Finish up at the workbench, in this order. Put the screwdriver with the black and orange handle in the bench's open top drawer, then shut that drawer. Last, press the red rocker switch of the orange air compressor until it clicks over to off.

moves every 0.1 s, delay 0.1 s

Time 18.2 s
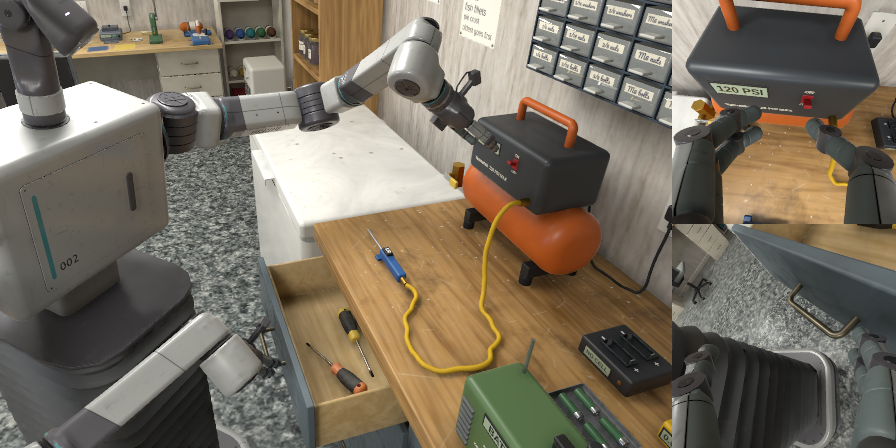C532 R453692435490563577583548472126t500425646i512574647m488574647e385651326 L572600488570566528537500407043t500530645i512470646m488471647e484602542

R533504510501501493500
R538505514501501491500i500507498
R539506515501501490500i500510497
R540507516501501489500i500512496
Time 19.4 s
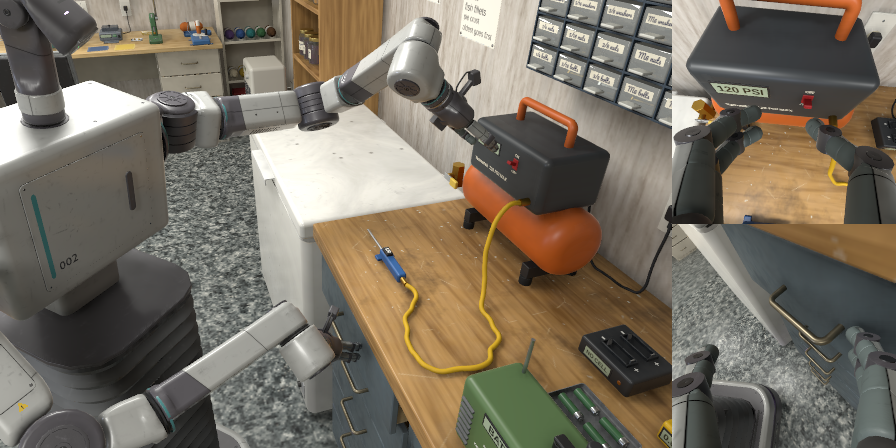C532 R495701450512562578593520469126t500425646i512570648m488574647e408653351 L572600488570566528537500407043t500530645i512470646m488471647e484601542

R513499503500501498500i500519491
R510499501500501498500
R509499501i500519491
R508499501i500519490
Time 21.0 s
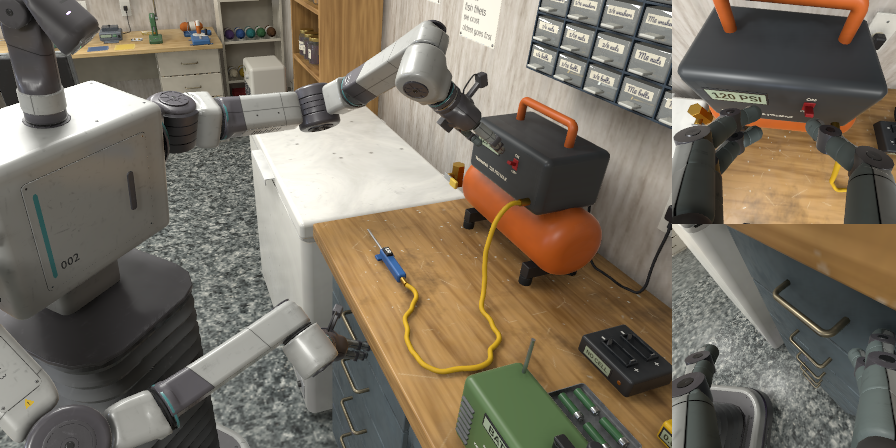C532 R496701450516562577593516467126t500425645i512593637m488574647e407654351 L577602489569566528537500407043t500530645i512470646m488471647e485602542

R456486488500499505500i500482511e480498472 L510504503
R456482489501498509500i500481512 L505507502
R456480490501498512500i500489505 L502508501
R460480491500498512500i500497500 L501508501
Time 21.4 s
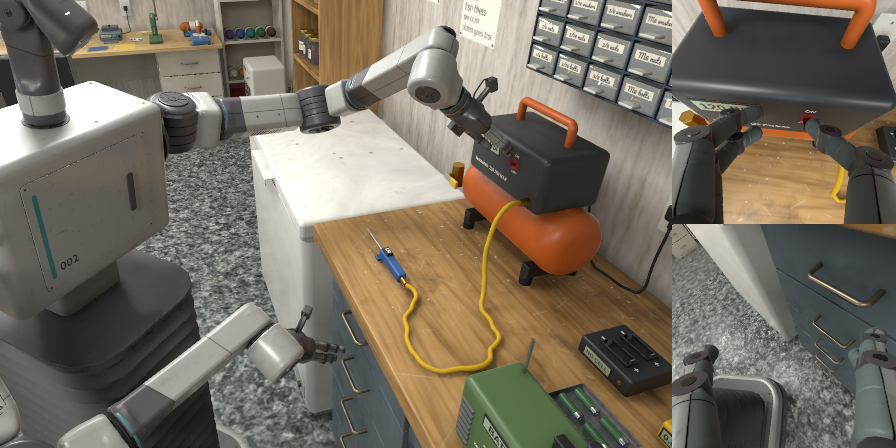C532 R479696445511563577592523468126t500425645i512580645m488574647e397654339 L582604490570566528537500407043t500530645i512470646m488471647e485603541

R467483493500499509500i500502498 L499508501
R478488495500499506500i500504497 L498508500
R488494497500499504500i500505497 L498508500500500500500
R496497499i500505497 L500506500
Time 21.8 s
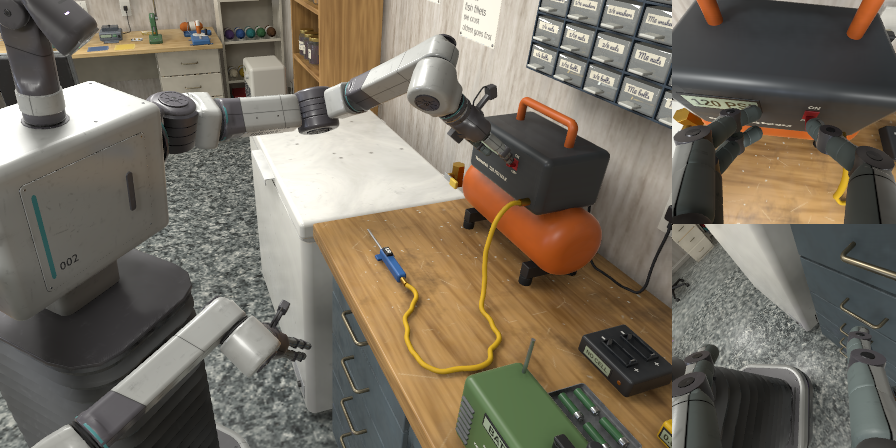C532 R465690442502564577589534469126t500425646i512573649m488574647e392652332 L582608491570566528537500407043t500530645i512470646m488471647e484604542

Ri500505497
Ri500505497 L499501500
Ri500505497
Ri500505497 Lt500501501
Ri500505497
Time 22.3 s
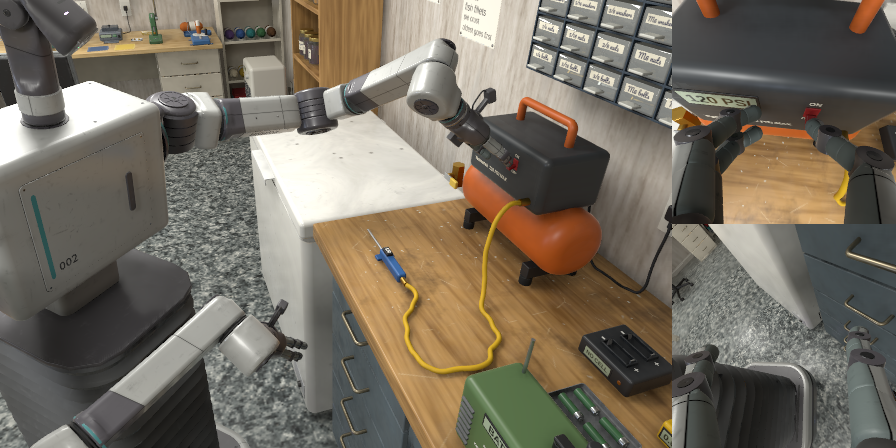C532 R464689441500564577588536470126t500425646i512572649m488574647e392652332 L582609491570566527537499407042t500530645i512470646m488471647e484604542

Ri500505497 L496500499
Ri500505497 L493498498t500503501i500499500m500498500
Ri500505496 L485495495t500509500i500493500m500493500
L477490492t500516500i500488500m500487500
Ri500504497 L469484489t500517499i500483500m500483500
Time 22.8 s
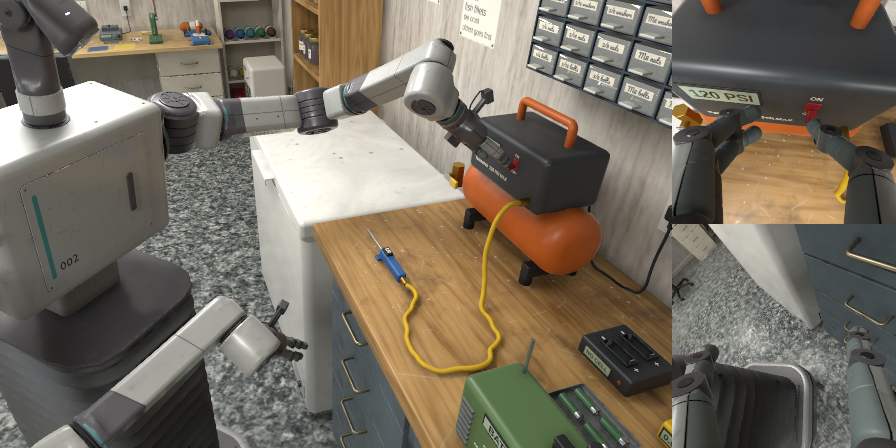C532 R465689441500564577588536470126t500425646i512573649m488574647e392652332 L580609490570566528537500407047t500533646i512469646m488469647e484604543

Ri500500499 L464481487t500517499i500482500m500482499
L461480485t500516500i500481500m500481500e500490501
L459480484t500516500i500481500m500481500e501484500
L461480485t500515500i500485500m500485500e501481500
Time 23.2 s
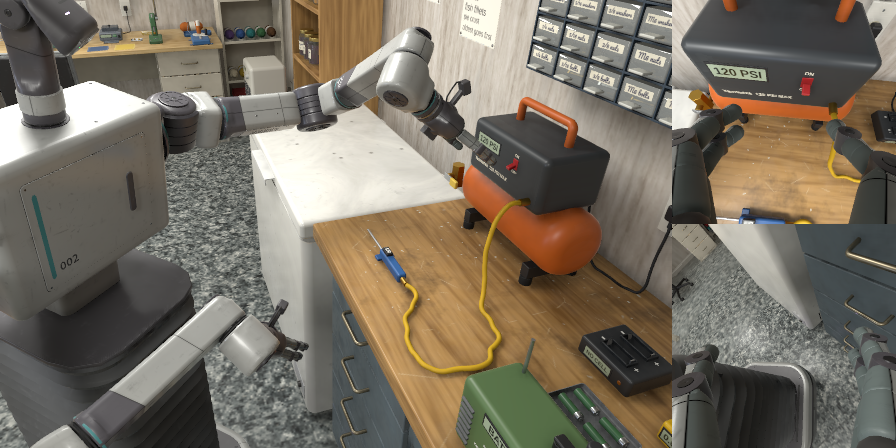C532 R464689441500564577588536470126t500425646i512575647m488574647e392652332 L566603485570566528537500407088t500554645i512448647m488449647e483602544

L462482486t500517500i500484500m500484500e501482500
L471485489t500511500m500489499e501484499
L480490493t500505500e501490499
L490494497t500501500e501495498
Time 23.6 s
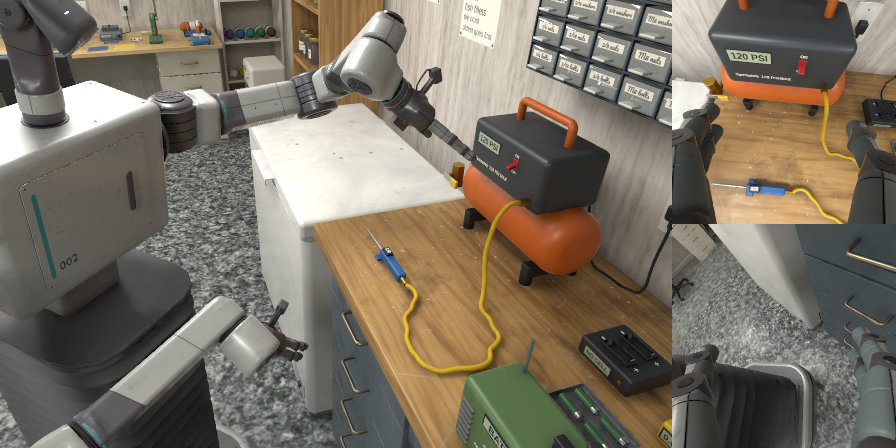C532 R464689441500564577588536470126t500425646i512574647m488574647e392652332 L552596479570566528537500407126t500574646i512428647m488428647e483594545

L496497499m500499500
hold
hold
hold
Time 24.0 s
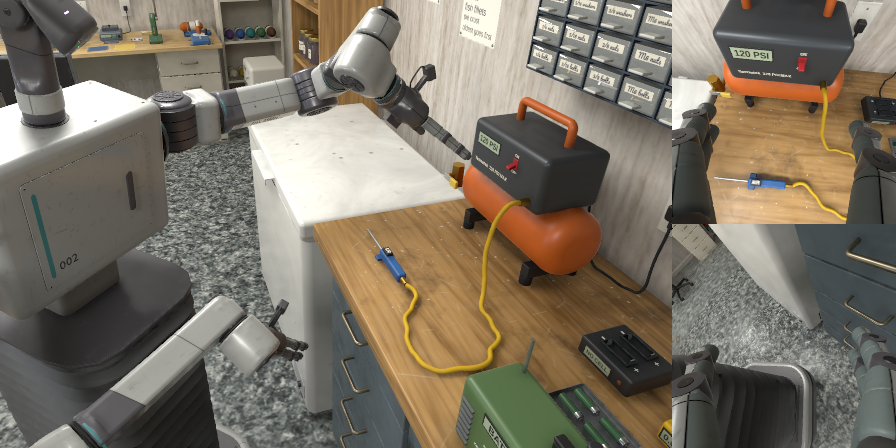C532 R464689441500564577588536470126t500425646i512574647m488574647e392652332 L549595478570566528537500407126t500575646i512426647m488426646e483593545

hold
hold
hold
hold
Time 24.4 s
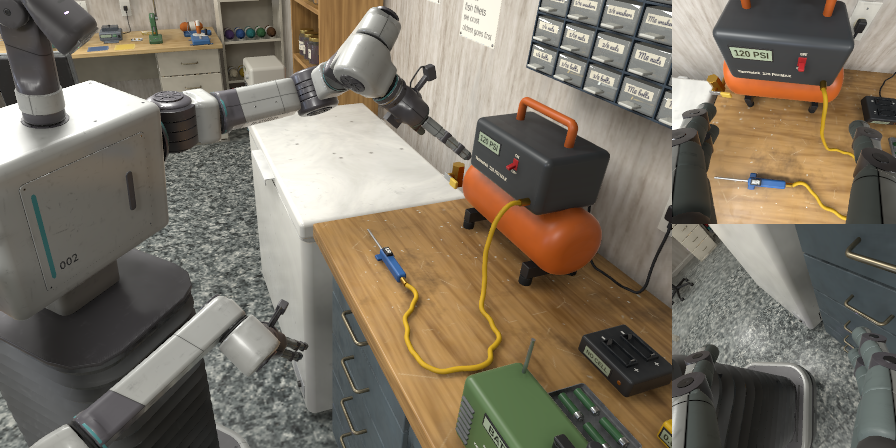C532 R464689441500564577588536470126t500425646i512574647m488574647e392652332 L549595478570566528537500407126t500575646i512426647m488426647e483593545

hold
hold
hold
hold
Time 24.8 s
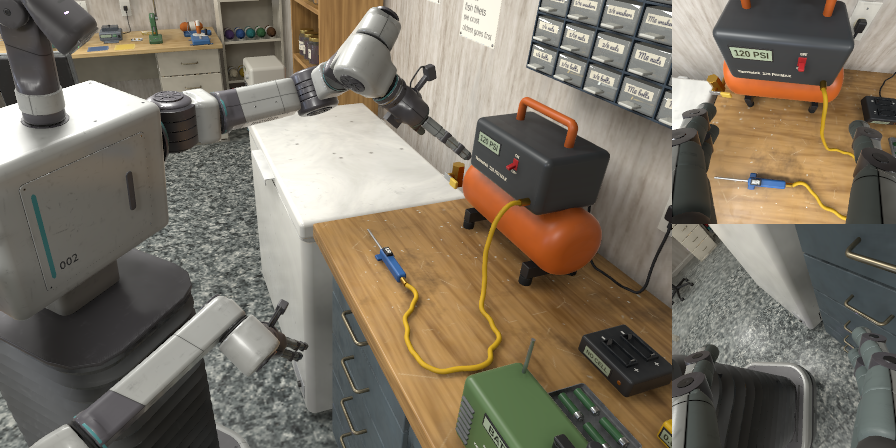C532 R464689441500564577588536470126t500425646i512574647m488574647e392652332 L549595478570566528537500407126t500575646i512426647m488426647e483593545

done
